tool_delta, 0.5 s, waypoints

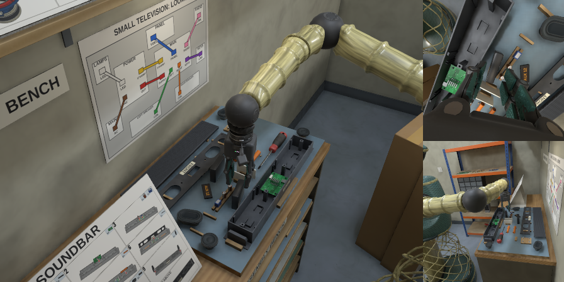R 75 784 815, 1 100 0, -96 1 30, 40. Base. Camera 897, 0 62 78, 100 1 0

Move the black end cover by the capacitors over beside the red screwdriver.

R497499525500500501488 B500500500
